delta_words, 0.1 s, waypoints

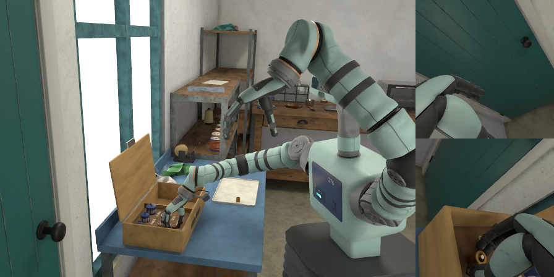R -104 690 1185, 0 100 0, -88 0 -47, 22, tips 13 22 104, 18 56 106, 4 56 106. L 91 190 694, 0 100 0, 98 0 19, 81, tips 13 10 103, 18 -89 104, 3 -90 105. Base. Camera 758, 1 28 96, 100 -3 0

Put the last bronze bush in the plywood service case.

R right 7 up 55 away 21 tipaway 0 open 3t500498500i500502500m500502500 L right 0 B500501500
